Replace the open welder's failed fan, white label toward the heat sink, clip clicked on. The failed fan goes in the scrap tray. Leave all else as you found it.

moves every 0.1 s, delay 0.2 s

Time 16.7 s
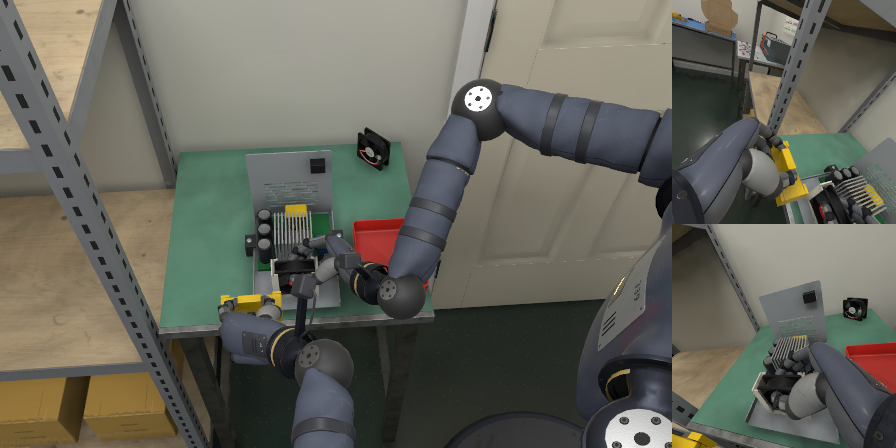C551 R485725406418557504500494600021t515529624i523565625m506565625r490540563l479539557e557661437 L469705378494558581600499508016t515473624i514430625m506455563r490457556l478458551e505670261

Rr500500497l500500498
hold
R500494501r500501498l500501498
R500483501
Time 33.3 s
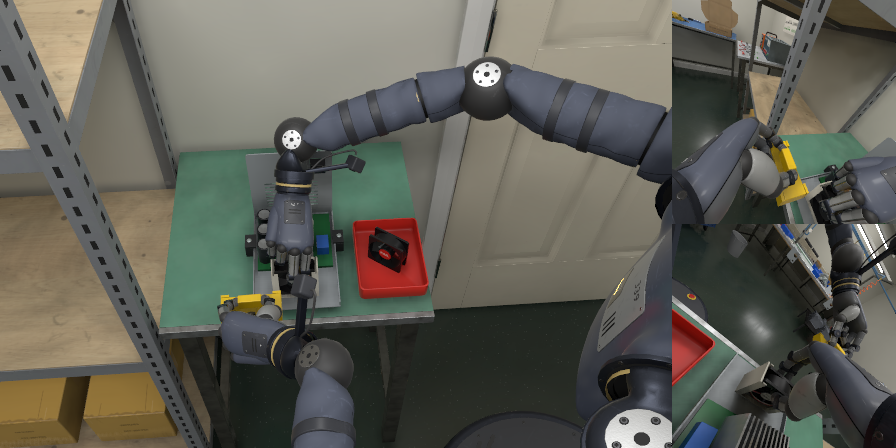C551 R484723406485598489509490401021t515528624i524563625m506563625r490543556l478542551e559654441 L469705378494558581600499508016t515474624i515430625m506455563r490457556l478458551e505670261

Rt500497500i500503500m500503500
Rt500496500i500504500m500504500
Rt500496500i500506500m500506500r500498504l501498502
Rt500498500r500499503l501497503
Rr500499506l501498505
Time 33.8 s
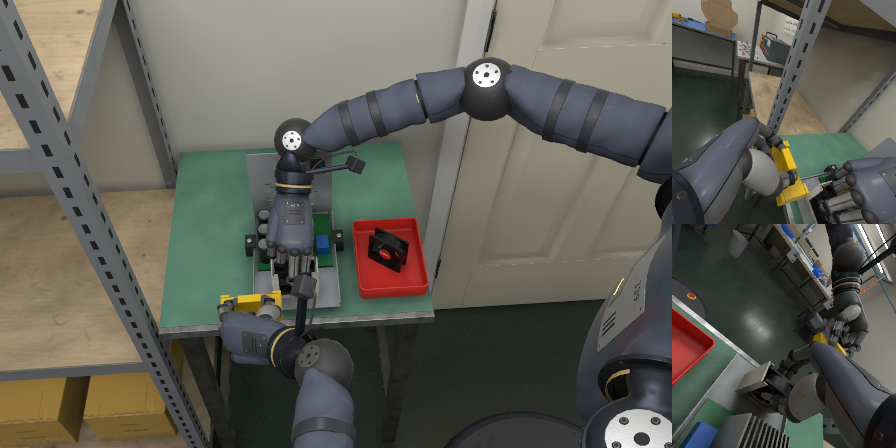C551 R484724406485598489509490401030t515523624i524568625m507568625r490543556l478542551e559654441 L469705378494558581600499508016t515474624i515430625m506455563r490457556l478458551e505670261

hold
Rl500500503
Rr500500502
Rr500500502l500500502
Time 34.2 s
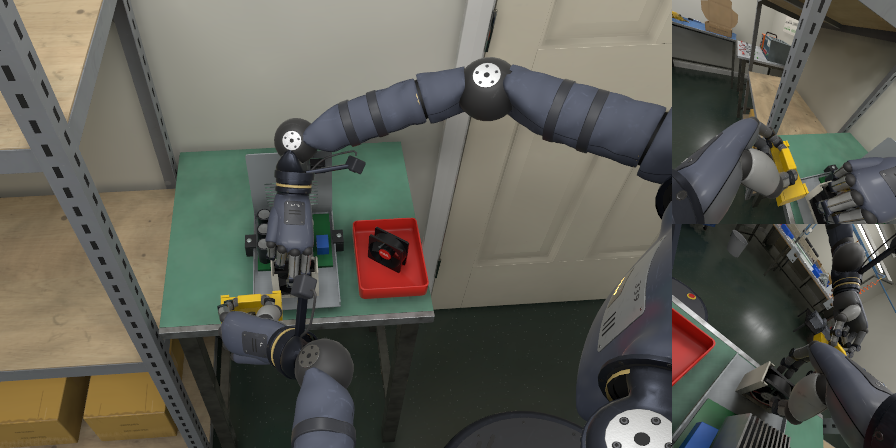C551 R484724406485598489509490401035t515522624i524571625m507572625r490541562l479539556e559654441 L469705378494558581600499508016t515474624i515430625m506455563r490457556l478458551e505670261

Rr500500502
Rr500500502l501500502
R500498500
R500487500r500499501
R501475501
R504465506
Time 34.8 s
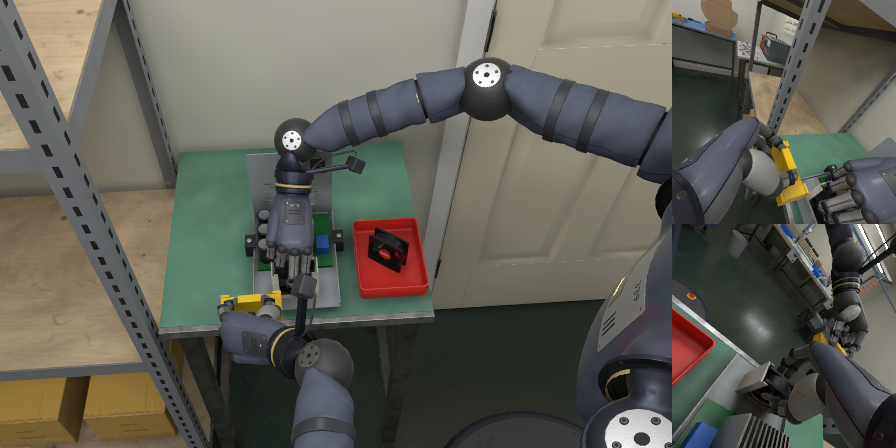C551 R484723406485598489509490401035t515522624i524571625m507572625r490541565l479539560e559652442 L469705378494558581600499508016t515474624i515430625m506455563r490457556l478458551e505670261

R507460512e509473512 L502500502
R509456518e512470513 L506500511
R511455522 L512500522
R511455524 L518501534
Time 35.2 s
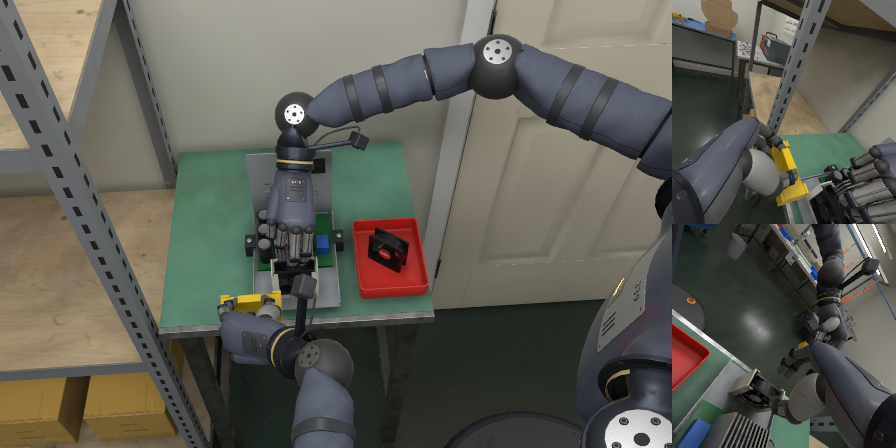C551 R485709409485598489509490401035t515522624i524571625m507572625r490540566l479539560e562644445 L469705378494558581600499508016t515474624i515430625m506455563r490457556l478458551e504670262

R511458523 L523501543500500501500e489515543
R509468517 L525501546e491515548
R506480511 L523503543e494513546
R502491505 L516509528
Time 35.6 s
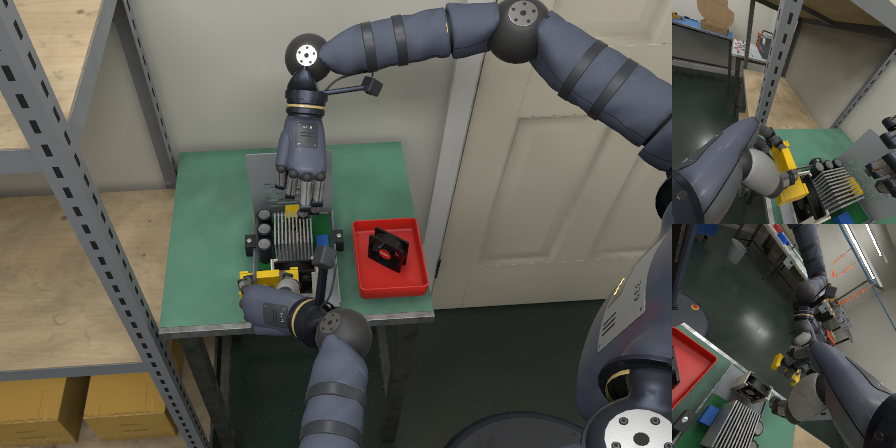C551 R490690419485598489509490401035t515522624i524571625m507572625r490540566l479539560e568633451 L477706392494558581600500508016t515473624i515430625m506455563r490457556l478458551e500675275

R500497501 L507514513
L502511504
hold
hold
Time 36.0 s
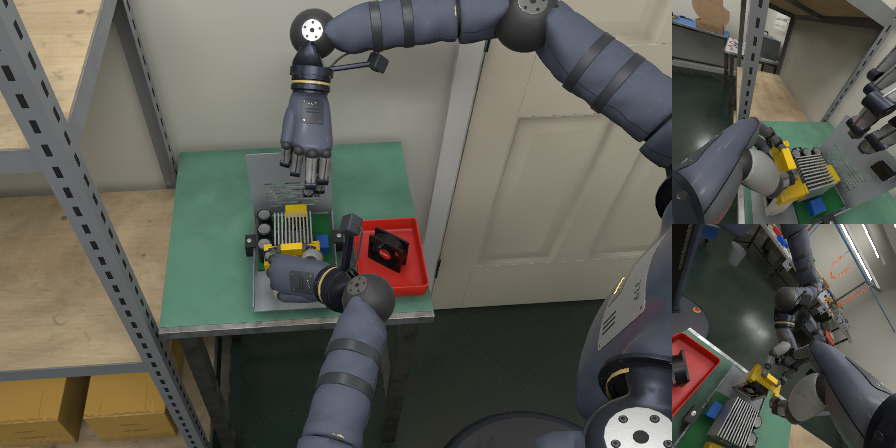C551 R491684422485598488509490401035t515522624i524571625m507572625r490540566l479539560e570630452 L484710405493558581600500508016t515474624i515430625m506455563r490457556l478458551e499681289

hold
L501504500500501500500
L501508499500502500500
L500509499
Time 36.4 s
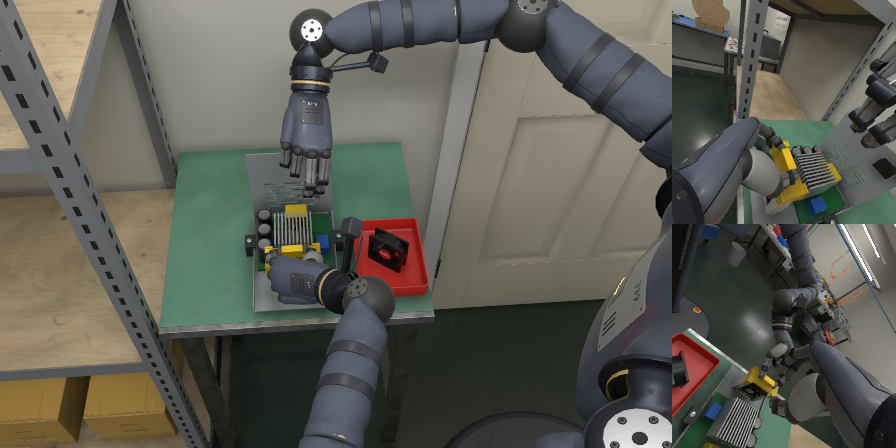C551 R491684422485598489509490401035t515522624i524571625m507572625r490540566l479539560e570630452 L484711405493558581600500508016t515474624i515430625m506455563r490457556l478458551e500681289

L500509500
L500509500
L500508500
L501505500
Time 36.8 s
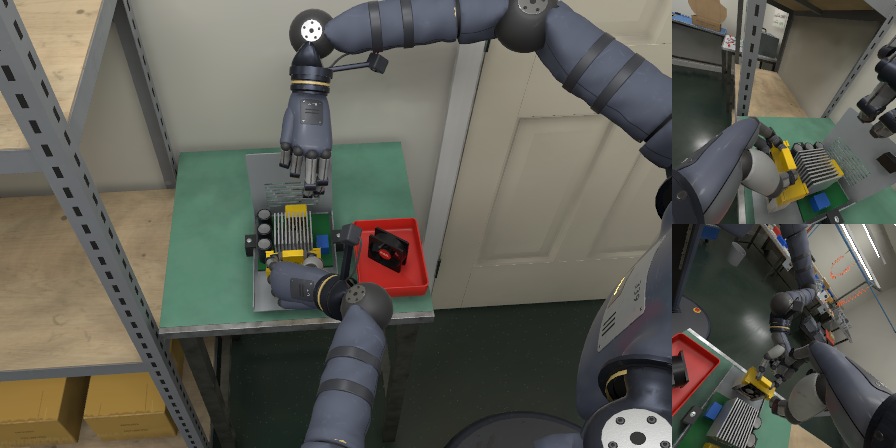C551 R491684422485598489509490401035t515522624i524571625m507572625r490540566l479539560e570630452 L484715405495558581600500506016t515474624i515430625m506455563r490457556l478458551e501684289

Le499498500
hold
hold
L500504500
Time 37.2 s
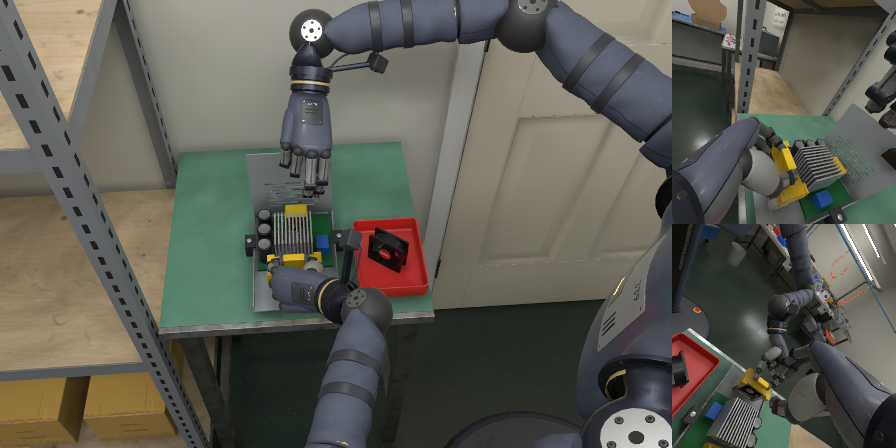C551 R491684422485598489509490401035t515522624i524571625m507572625r490540566l479539560e570630452 L484717405495558581600500506016t515473624i515430625m506455563r490457556l478458551e501684289

L500509500
L500512500
L500515500t502459481
L500519500499500499500
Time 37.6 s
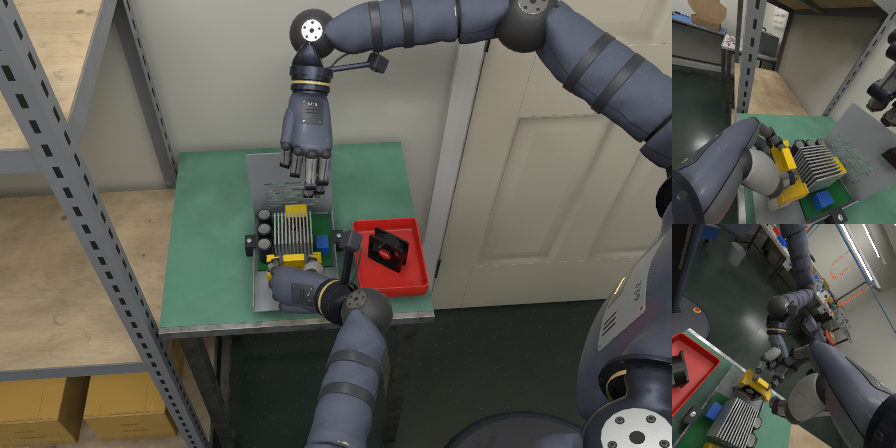C551 R492684421485598489509490401035t515522624i524571625m507572625r490540566l479539560e570630452 L484718405494558582600501506016t517474624i515430625m506455563r490457556l478458551e501685289

L500522500t503458479i507544479
L500521500
R497502502 L500519501
L499513501
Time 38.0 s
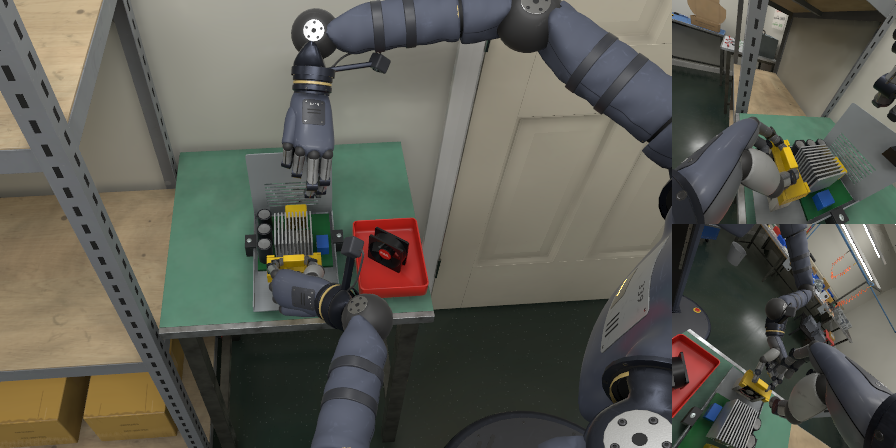C551 R492684421485598489509490401035t515522624i524571625m507572625r490540566l479539560e570630452 L484718405494556583600502506016t519473624i516430625m506455563r490457556l478458551e502686288

L499506501e497496502
L499499501e496493502
L499494501e497494501
L499495500e498495501
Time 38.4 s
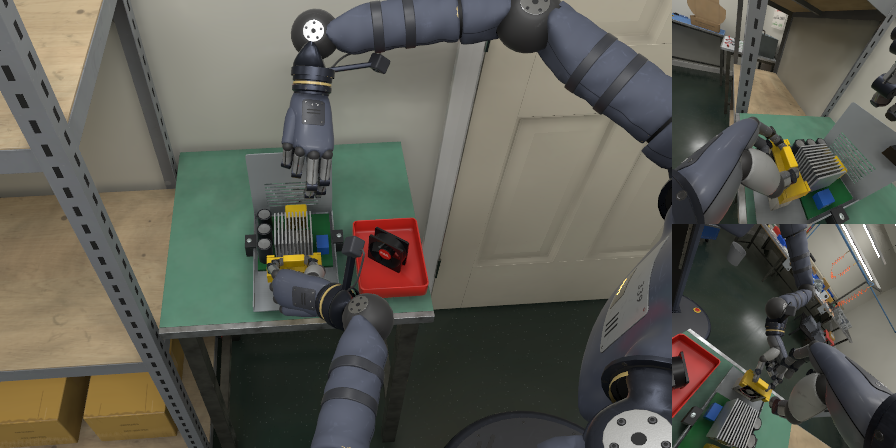C551 R492684421485598489509490401035t515522624i524571625m507572625r490540566l479539560e570631452 L484718405494557582600502506016t518472624i516429625m506455563r490457556l478458551e501685289

L499496500e499497500
hold
Lt507459480
hold
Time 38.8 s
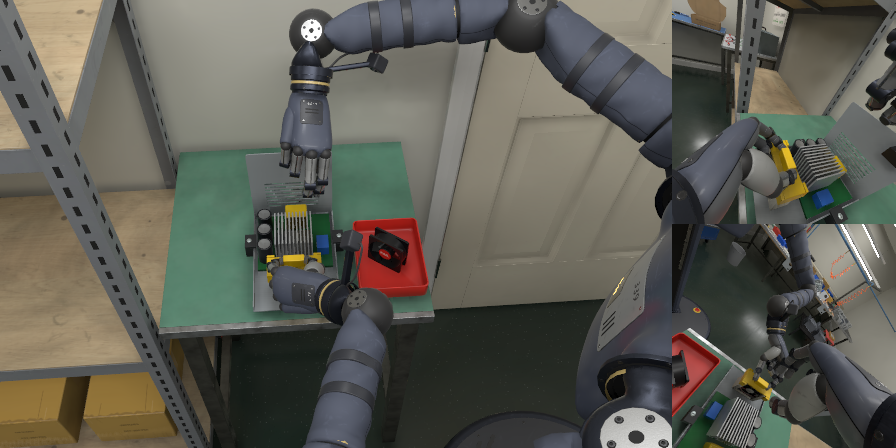C551 R491684422485598489509490401035t515522624i524571625m507572625r490540566l479539560e570630452 L484717405495558581600500506016t515472624i514428625m506455563r490457556l478458551e501684289

L499499500
L499501500t505468487i506536487
Lt501488497i502513498
Lt499501500i499499500
Lt499501500i499497500
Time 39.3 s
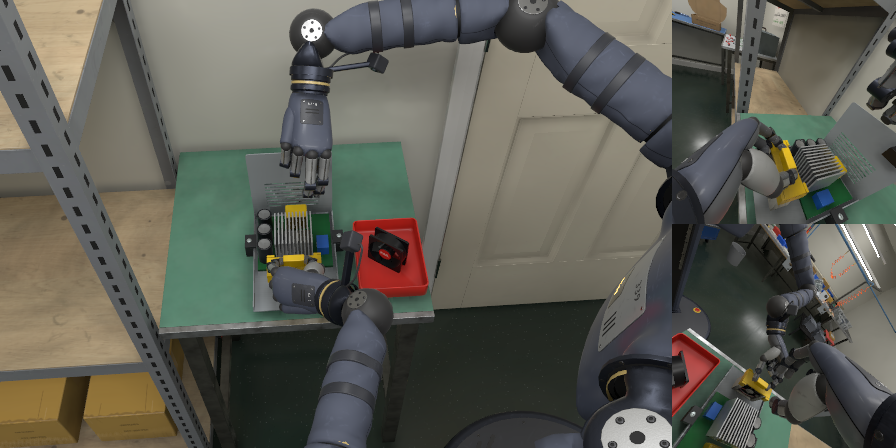C551 R491684421485598489509490401035t515522624i524571625m507572625r490540566l479539560e570630452 L484718405494558581600501506016t516473624i515429625m506455563r490457556l478458551e501684289

Lt500502500i500496500
Lt500502500i500496500
Lt500512500i500492500m500501505r500502504l500501504
Lt500511500i501495500m500502507r500501504l500501503
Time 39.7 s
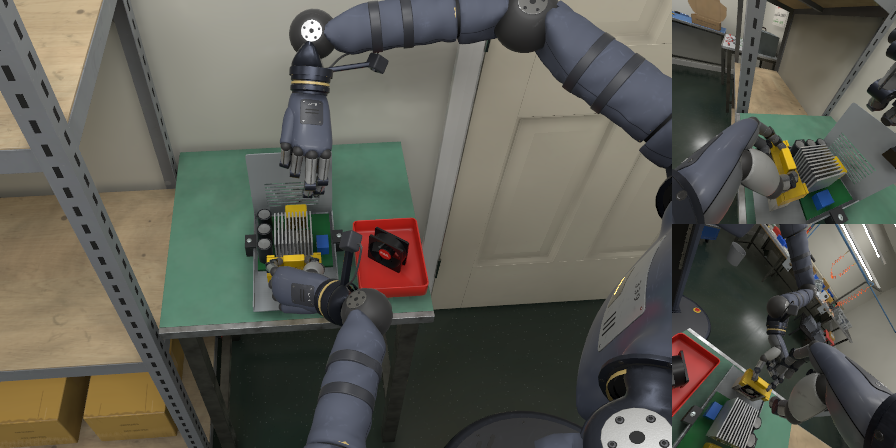C551 R491684422485598489509490401035t515522624i524571625m507572625r490540566l479539560e570630452 L484718405495558581600500506022t515477624i514424625m506455563r490457556l478458551e501684289

Lt500507500i501499500m500501507r500502507l501502505
Lt500501500m500500506l500500503
L501499498i500501500r500500503l500500503
L501494491r500500502l500500502
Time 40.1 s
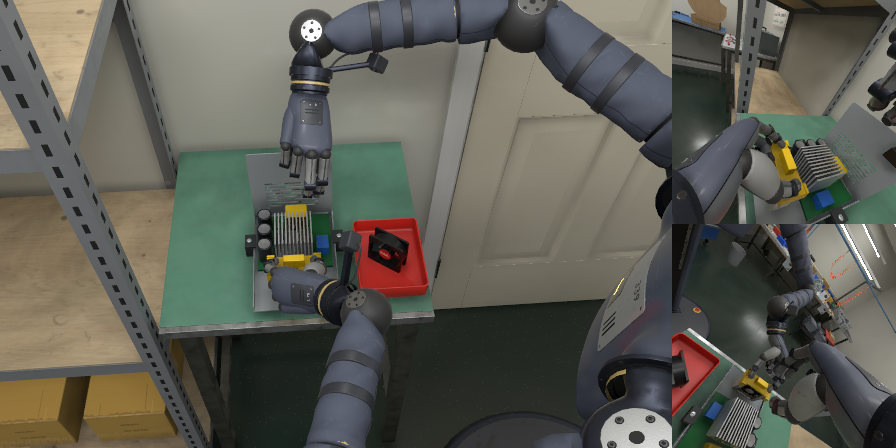C551 R491684422485598489509490401035t515522624i524571625m507572625r490540566l479539560e570630452 L484718405495558581600500506033t515487624i515420625m506457570r490459562l479460555e501684289

L501488484m500500501r500500502
L501482478l500500501
L502478475t500504500i500495500r500500501l500500501
L502473472t500510500i500490500e499479472
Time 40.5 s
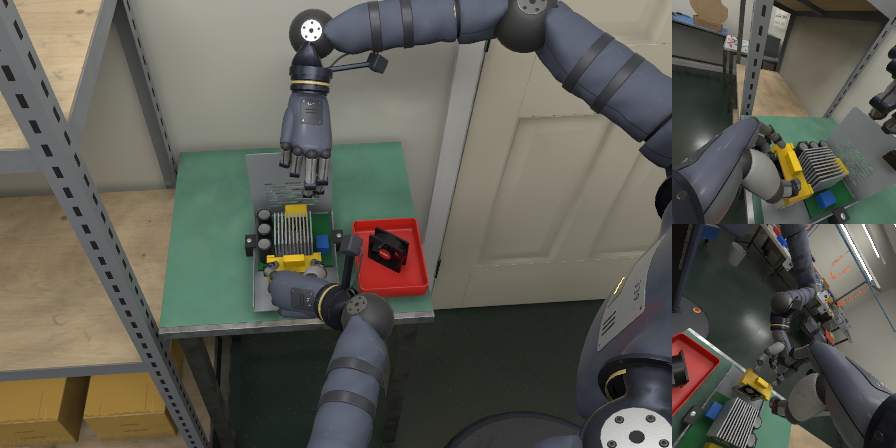C551 R491684422485598489509490401035t515522624i524571625m507572625r490540566l479539560e570630452 L484714400495558581600500506033t515486624i515421625m506457574r490459565l478460558e501683285

L501469471t500509500
L501469471
L502472473l501501501
L502478480
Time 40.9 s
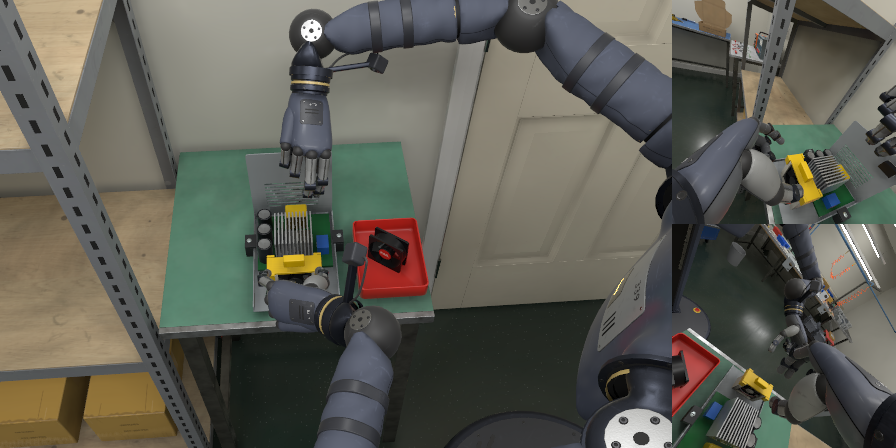C551 R491684422485598489509490401035t515522624i524571625m507572625r490540566l479539560e570630452 L485700386495558581600501506046t515495624i515411625m506457574r490459566l478460559e502673270

L501485487
L500493494
L500498499
hold
